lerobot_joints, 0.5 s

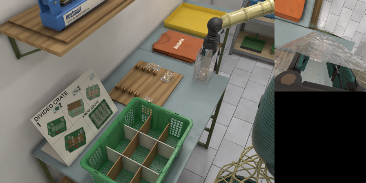R joints 116 80 50 122 86 75 131, 561 -448 135, 1 0 -100, -100 -1 -1, 49. Torso joints 711. Camera 234 889 1134, 39 -60 -70, -85 -52 -2
{"j1.pos": 115.9, "j2.pos": 79.9, "j3.pos": 50.0, "j4.pos": 122.5, "j5.pos": 85.7, "j6.pos": 75.0, "j7.pos": 131.2, "grip.pos": 44, "t1.pos": 711.2}

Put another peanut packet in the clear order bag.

{"j1.pos": 119.9, "j2.pos": 80.5, "j3.pos": 52.0, "j4.pos": 123.6, "j5.pos": 89.0, "j6.pos": 79.9, "j7.pos": 131.1, "grip.pos": 44, "t1.pos": 711.3}
